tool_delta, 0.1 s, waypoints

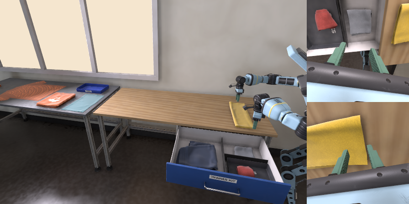R 839 793 1632, -2 99 -10, 24 10 96, 44. L 697 709 1045, 6 100 7, 53 -9 84, 57. Base. Camera 1031, -1 44 90, 100 3 0

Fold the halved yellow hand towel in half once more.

R500501510500500501503 L500500500500501500500 B500500500
